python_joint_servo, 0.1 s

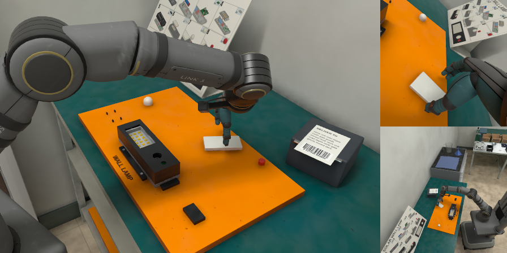R joints 33 39 0 70 39 66 -90, 545 -187 61, 0 0 -100, 74 68 0, 64, tips 12 1 104, 18 78 105, 3 78 105. Torso joints 416. Camera 11 -481 499, 66 48 -58, 60 -80 3
arm.servo_j([0.577, 0.679, 0.008, 1.229, 0.684, 1.151, -1.575])
arm.gripper.move(0.064)
arm.move_thumb(0.012, 0.001, 0.104)
arm.move_index(0.018, 0.078, 0.105)
arm.move_middle(0.003, 0.078, 0.105)
torso.move(0.416)

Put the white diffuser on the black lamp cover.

arm.servo_j([0.575, 0.674, 0.007, 1.245, 0.691, 1.118, -1.565])
arm.move_index(0.018, 0.077, 0.105)
